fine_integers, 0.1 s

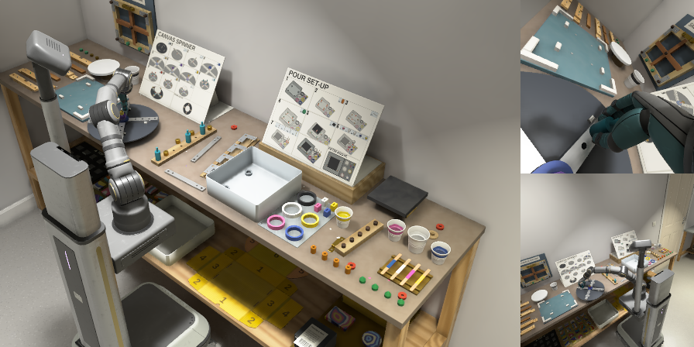R 417 459 923, 0 0 -100, 59 81 0, 16, tips 13 25 105, 20 54 106, 5 54 105. Base. Camera -862 -1423 2248, 60 52 -61, 66 -75 -1
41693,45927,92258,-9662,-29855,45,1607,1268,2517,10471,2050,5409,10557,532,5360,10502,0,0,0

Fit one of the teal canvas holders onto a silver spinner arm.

41692,45928,92228,-9652,-29843,57,1840,1275,2492,10456,2050,5609,10557,532,5560,10502,1,-10,0
